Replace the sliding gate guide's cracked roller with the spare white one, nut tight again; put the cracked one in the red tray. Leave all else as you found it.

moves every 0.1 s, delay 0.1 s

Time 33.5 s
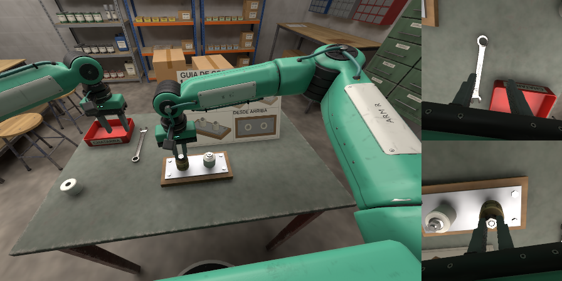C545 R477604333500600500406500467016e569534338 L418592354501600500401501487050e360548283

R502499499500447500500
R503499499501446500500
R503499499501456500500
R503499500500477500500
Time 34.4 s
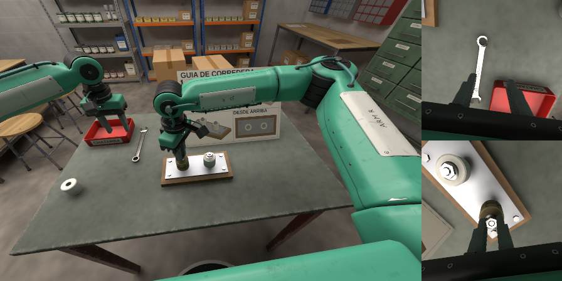C545 R477603333500600500468500405016e570540340 L418592354501600500401500487050e360548283

hold
hold
R501499499500500500500
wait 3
R501499499500500500511
R502499499
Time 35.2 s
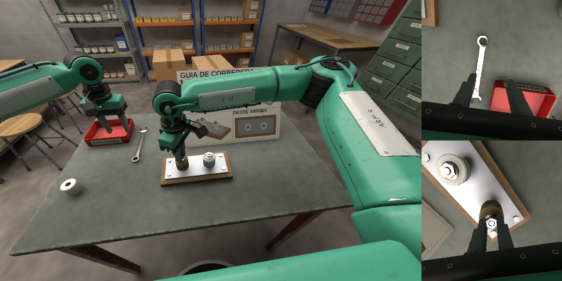C545 R476603333500600500468500405016e569540340 L418592354501600500401500487050e360548283

R502499500500501500500
R502499500
R502499499500504500500
R501499499500522500500
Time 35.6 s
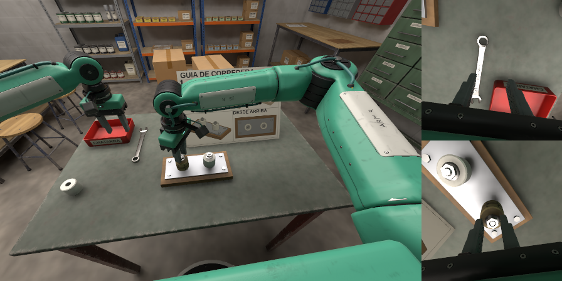C545 R477603333500600500466500406027e570540340 L418592354501600500401500487050e360548283

R501499499500542500500
R501499499500552500500
R501500499500554500500e497490498
R501499499500554500500
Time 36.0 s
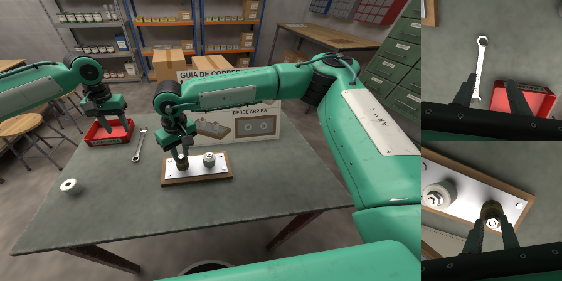C545 R477603333500600500419500442027e570539339 L418592354501600500401500487050e360548283

R501498499500554500500
R501499499499554500500
R501499499500553500500
R501499499500554500500e498491498
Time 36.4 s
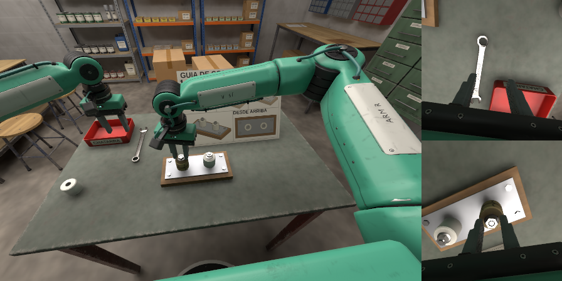C545 R477603333500600500402500519027e569534338 L418592354501600500401500487050e360548283

R501499499500554500500
R501499499500554501500e498489497
R501500499500554500500
R501499499500554500500
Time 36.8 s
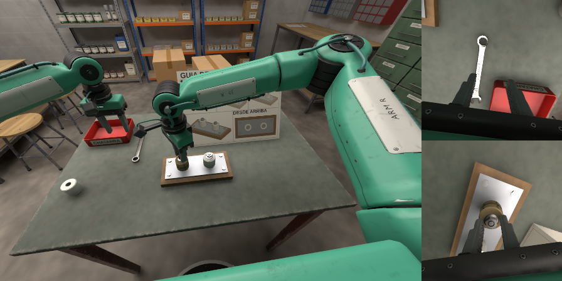C545 R477604333500600500454500589027e568528337 L418592354500600500401500487050e360548283

R501499499500554500500e497488496
R501499498500553501500
R500499498500554500500
R500499499500554500500
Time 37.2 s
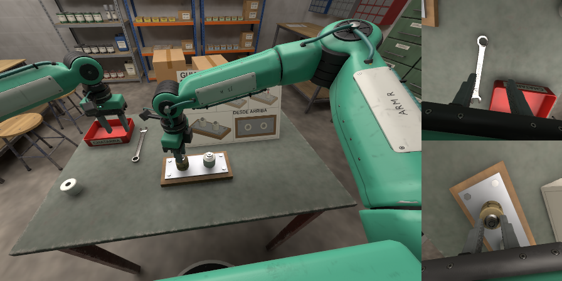C545 R477603333500600500522500597027e567524335 L418592354501600500401500487050e360548283

R501499500500554500500e495486495
R501499499500553500500
R501499499500553500500
R501499499500553500500e494485493
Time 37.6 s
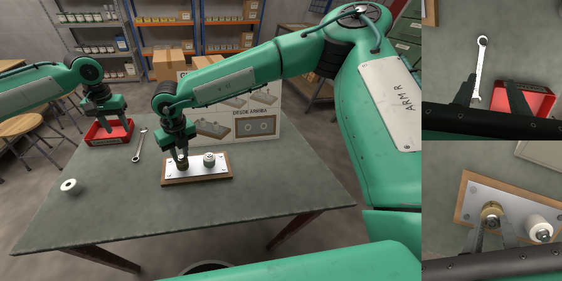C545 R477604333501600500586500551027e565518333 L418592354501600500401500487050e360548283

R501499499500554500500
R501499499500554500500
R501499499500554500500
R501499498500554500500e490481489
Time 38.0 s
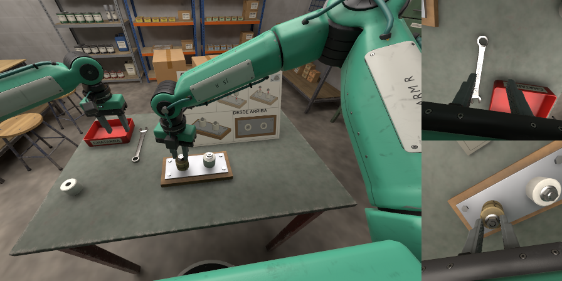C545 R477604333500600500596500474027e562511330 L418592354501600500401500487050e360548283

R501499499500550500500
R501499499500532500500
hold
hold
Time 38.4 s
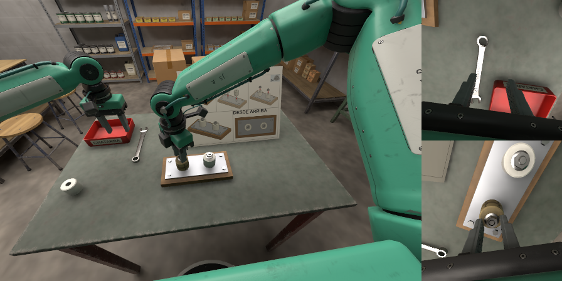C545 R477603333501600500566500425027e559504326 L418592354501600500401501487050e360548283

hold
R501499499500500500473
hold
hold
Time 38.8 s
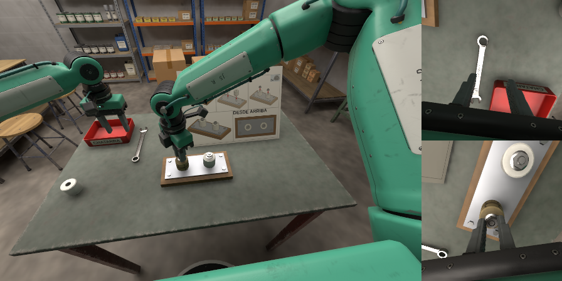C545 R477603333501600500566500425017e558504325 L418592354501600500401500487050e360548283

hold
R501499499500496501500
R501499499500477501500
R501499499500458500500
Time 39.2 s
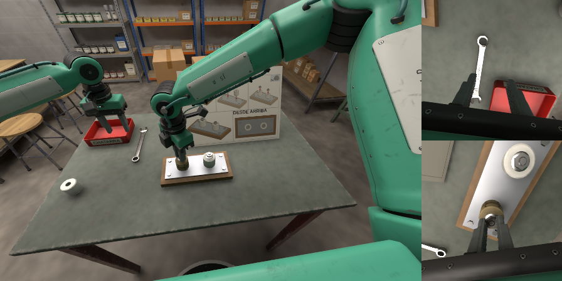C545 R477603333500600500570500429016e559504326 L418592354501600500401501487050e360548283

R501499500500448500500
R501499500500446501500
R500499500500445501500
R500499500501446501500e506517508
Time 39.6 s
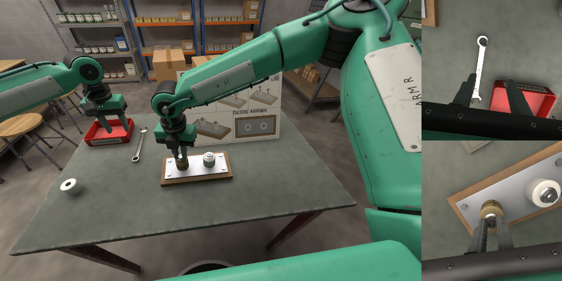C545 R477603333501600500600499508016e563514331 L418592354501600500401500487050e360548283

R500499500501446501500
R500499500501446501500
R500498500500446501500
R500498500500446501500e504515506
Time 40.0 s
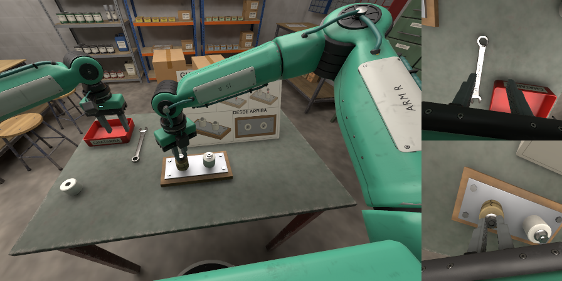C545 R477603333501600500571500571016e565518333 L418592354501600500401500487050e360548283

R499499500500446501500
R499499500501445501500
R499499500500446501500
R499499500500446501500e502512504
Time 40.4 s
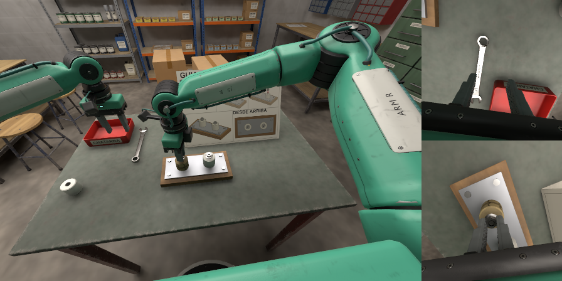C545 R477603333501600500498500600016e567525336 L418592354500600500401500487050e360548283

R499499499500446501500
R500499499500445501500
R500499499500446501500
R500499499500446501500
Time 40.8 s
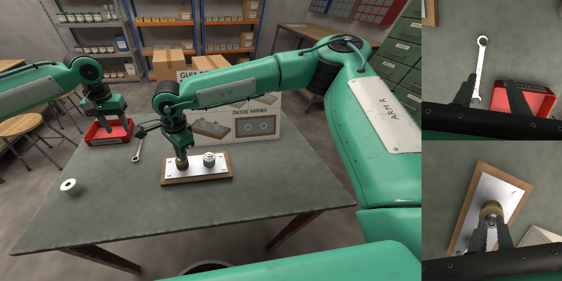C545 R477603333501600500426501567016e568530337 L418592354501600500401500487050e360548283

R500499499500446501500e502511503
R500499499500446501500
R501499498500445501500
R501499498500446501500
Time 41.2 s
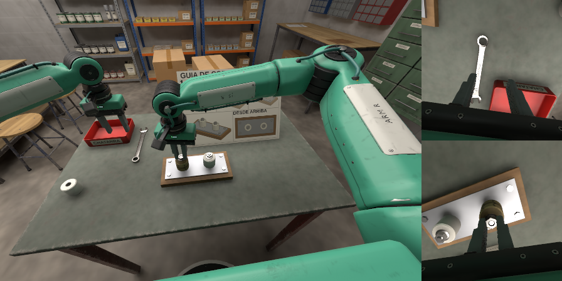C545 R477604333501600500400501493016e569535339 L418592354501600500401500487050e360548283

R501499498500446500500e501510502
R502499499500446500500
R502499499500445500500
R502499499500450500500e500506501
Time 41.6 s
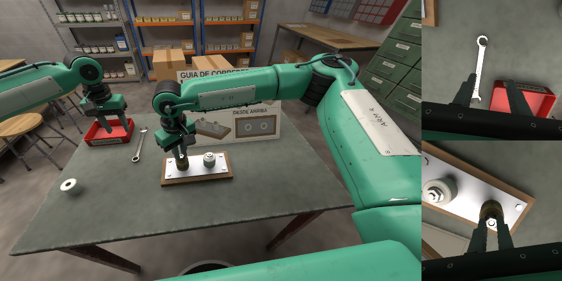C545 R477603333500600500445500417016e569540340 L418592354501600500401501487050e360548283

R502499499500469500500
R502499499500489500500
hold
hold
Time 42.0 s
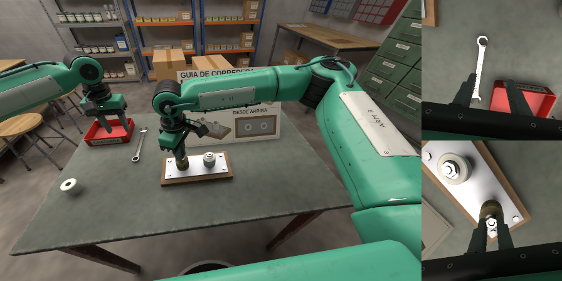C545 R476603333500600500470500405016e569540340 L418592354501600500401501487050e360548283

R502499499500500500511
hold
hold
hold
R501499499500513500500
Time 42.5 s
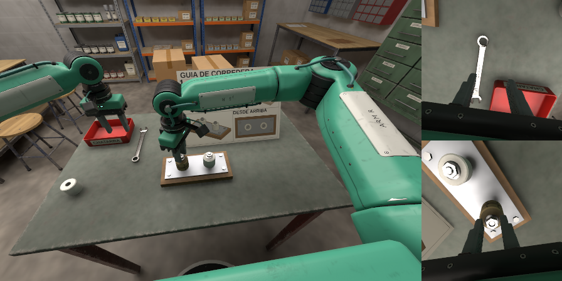C545 R477603333500600500470500404027e569540340 L418592354500600500401500487050e360548283

R501499499500534500500
R501499499500549500500
R501499499500553500500
R501499499500554500500e497490498
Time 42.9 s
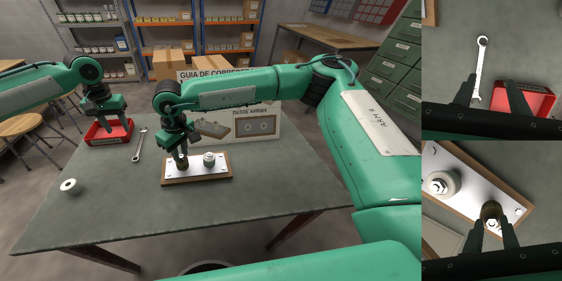C545 R477603333500600500433500425027e569539339 L418592354501600500401500487050e360548283

R501499499500554500500
R501499499500554500500
R501499499500554500500
R501499500500554501500e499491498
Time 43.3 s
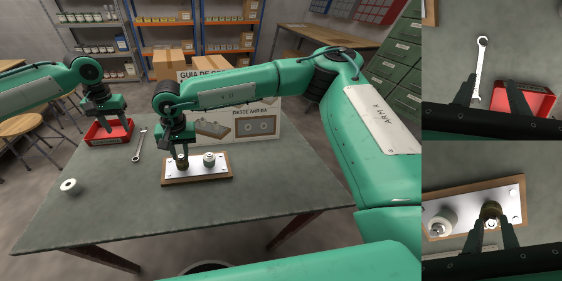C545 R477603333501600500400501496027e569535339 L418592354501600500401500487050e360548283

R501499499500553501500
R501499499499553500500
R501499499499554500500
R501499499500554500500e496487496
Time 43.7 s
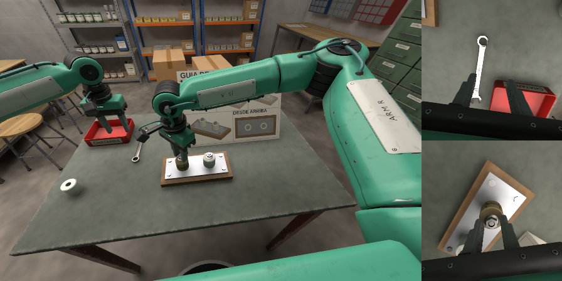C545 R476603333500600500428500569027e568531338 L418592354500600500401500487050e360548283

R501499499500554500500
R500498499500554500500
R501499499500554500500
R501499499500554500500
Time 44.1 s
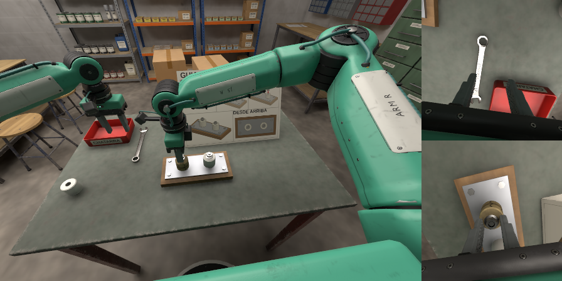C545 R476603333500600500501500600027e567525336 L418592354501600500401500487050e360548283

R501499499500553500500e496486495
R501499499500554500500
R501499499500554500500
R501499499500553500500
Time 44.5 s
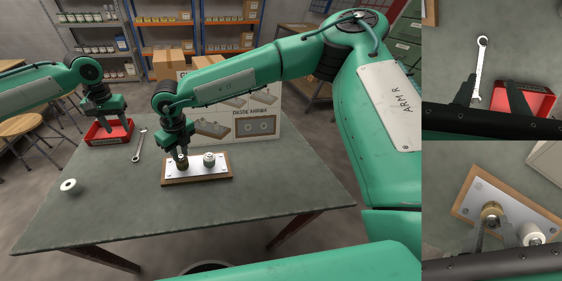C545 R477603333500600500573500569027e565519334 L418592354501600500401500487050e360548283

R501499499500553500500e493484493
R501499498500554500500
R501499499500554500500
R501499499500553500500
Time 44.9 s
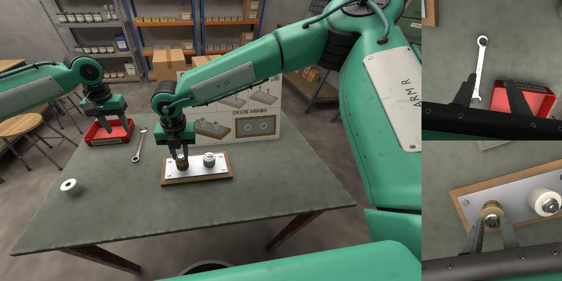C545 R477603333500600500600500495027e563512330 L418592354501600500401500487050e360548283

R501499499500554500500e489482489
R501499499500542500500
R501499499500520500500
hold
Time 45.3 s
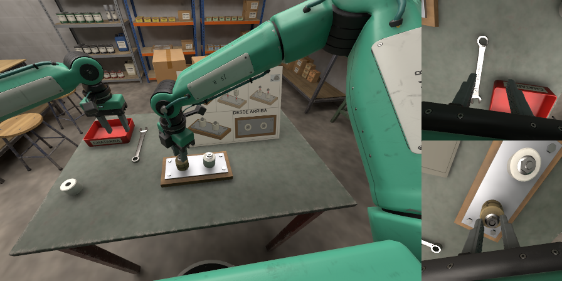C545 R477603333500600500571500429027e559505326 L418592354501600500401500487050e360548283

hold
R501499499500500500500
hold
hold
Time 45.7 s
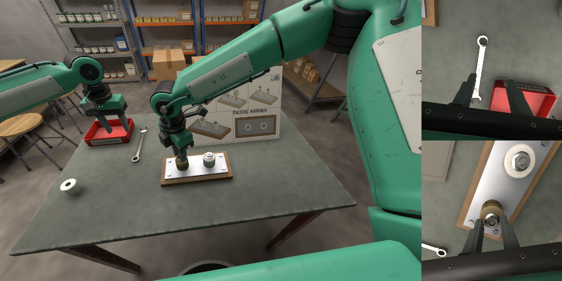C545 R477603333500600500567500426027e559504326 L418592354501600500401500487050e360548283

R501499499500500500473
hold
hold
hold
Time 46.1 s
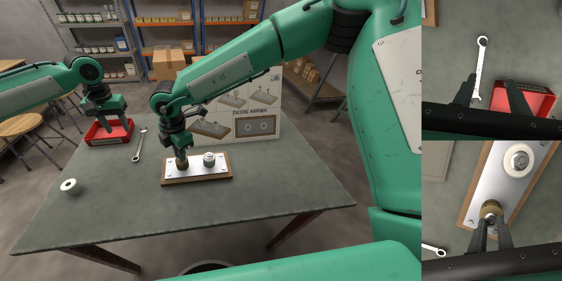C545 R477603333501600500567500426016e559504326 L418592354500600500401500487050e360548283

R501499500500489501500
R501499500500469501500
R501499500500455500500
R501499500501450500500
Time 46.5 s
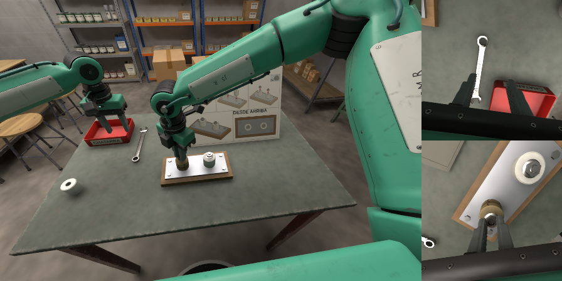C545 R477603333501600500586499449016e560507328 L418592354501600500401500487050e360548283

R500499501501450501500
R500499501500450501500
R500499501500450501500e505515507
R500498501501449501500
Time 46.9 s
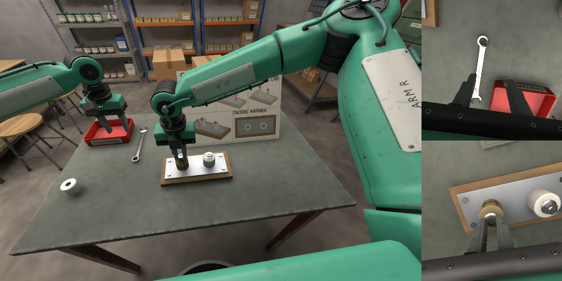C545 R477603333501600499598499520016e563514332 L418592354500600500401500487050e360548283

R499498501501450501500
R499498501501450501500
R499498501500449502500
R499498501500449502500
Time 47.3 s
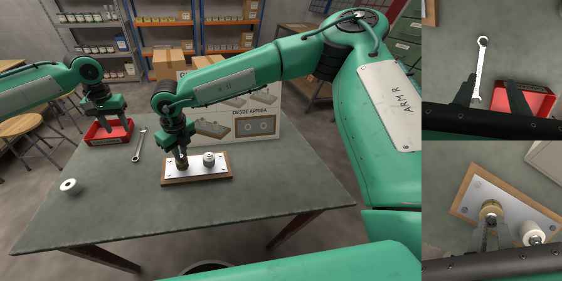C545 R477603333501600500559499581016e565520334 L418592354500600500401500487050e360548283

R498498500501449501500e503513505
R498498500501450501500
R498498500500450502500
R498498499500450502500e504513504
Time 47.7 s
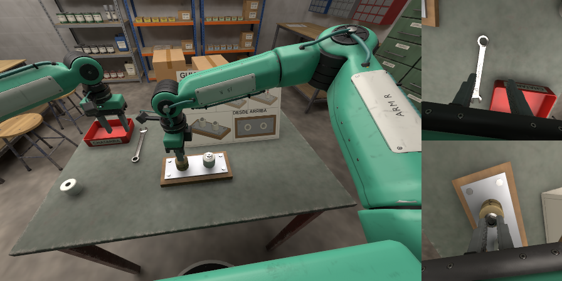C545 R477603333501600500488500599016e567526336 L418592354500600500401500487050e360548283

R498498499500450501500
R498497499500449501500
R499497498500449501500
R499497498500450501500e501508502
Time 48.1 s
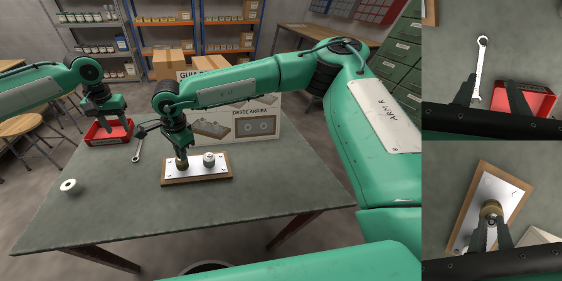C545 R477603333501600500424501565016e568531337 L418592354500600500401500487050e360548283

R499497498500450501500
R500497498500450501500
R500497498500450501500
R500497498500450501500
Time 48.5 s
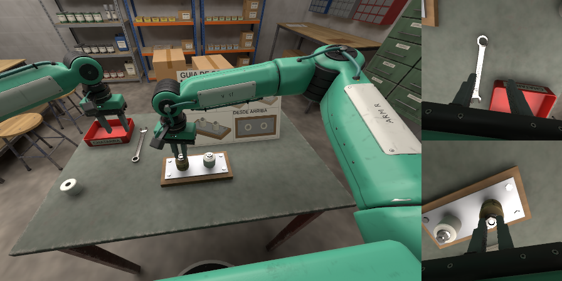C545 R477603333501600501401501487016e569536339 L418592354501600500401501487050e360548283

R501497498500461500500
R501499498500480500500
hold
hold
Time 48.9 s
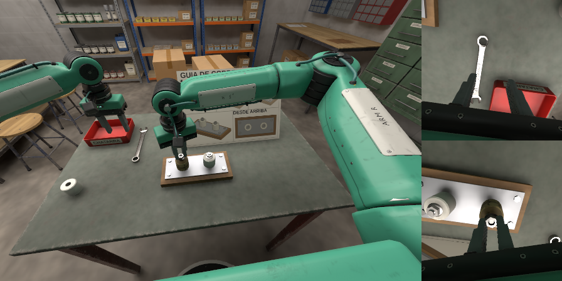C545 R476602333500600500412500453016e569538339 L418592354501600500401500487050e360548283

hold
R502490498e500492498
R502480499e501487497 L501498499501500501500
R503471500 L501498499
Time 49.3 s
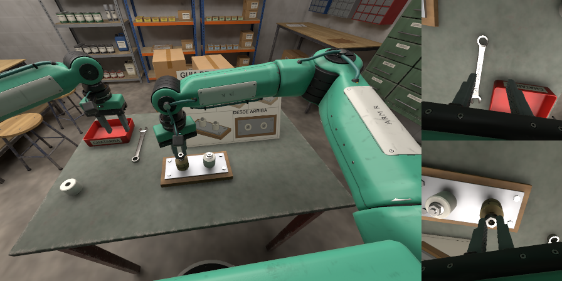C545 R477599333500600500412500453016e569536339 L418592354500600500401500487050e360547283

R507470505
R519478519
R531486532 L504499499500500500503
R540490541 L515499494
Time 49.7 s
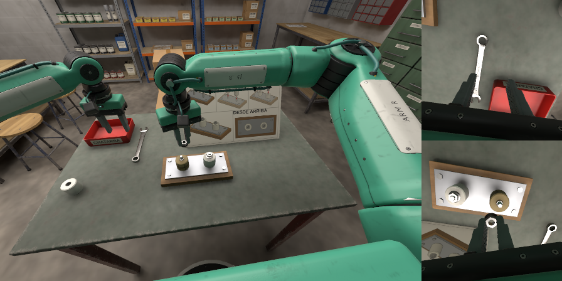C545 R484589341500600500412500453016e578532337 L419592354500600500401500486053e360547283

R544491545 L529499488500500500508
R544491545 L544500482
R541492543e526502494 L555501478500500500507e519496521
R533494534e518500495 L560501476e523495525
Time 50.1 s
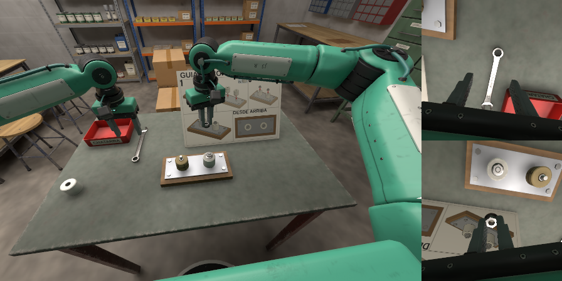C545 R499586358500600500412500453016e589534335 L432592349500600501401500486068e363547287

R524495523 L563501474e528495528
R512497511 L563501474499500499500e531497529
L560501475e534497529
L554504478e535499527
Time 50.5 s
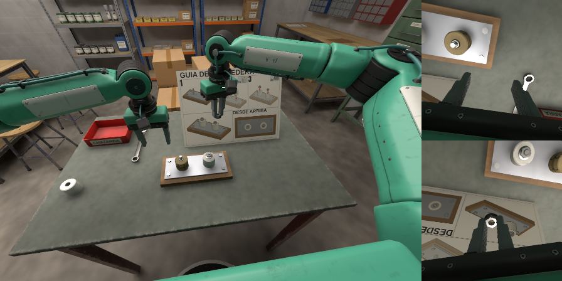C545 R507584367500600500412500453016e595534333 L459593339500600500401500486068e374545298

L546510481e531504523
R500499499 L529522487e520511515
L512532494e507517507
L502533498
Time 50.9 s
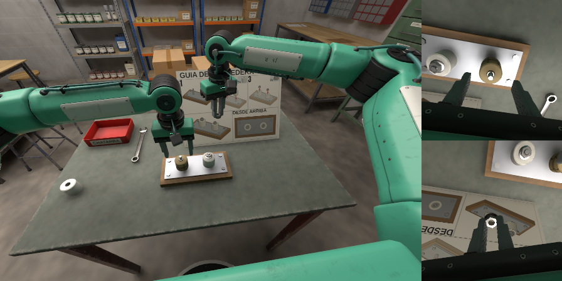C545 R507584367500600500412500453016e594534333 L475600333499600500401499486068e386546308

L500527499
L500515499
hold
hold
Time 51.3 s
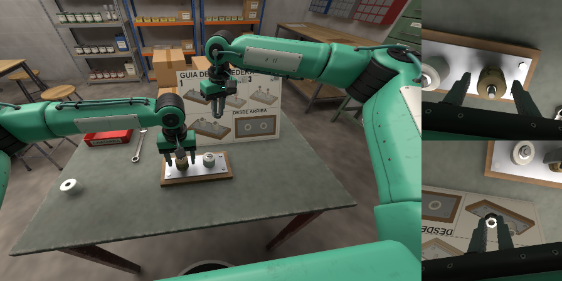C545 R507584367500600500412500453016e595534333 L475610333500600500401500486068e387552308

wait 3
R499499499 L499499499
hold
L499499498
hold
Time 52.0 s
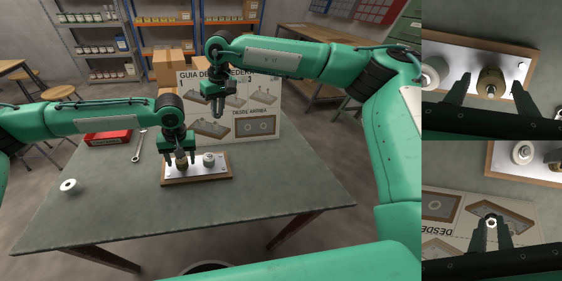C545 R507584367500600500412500453016e594534333 L475610333500600500401500486068e386552308

L500499499
hold
L501499500
L501499500500500500460
L501499499500500500460
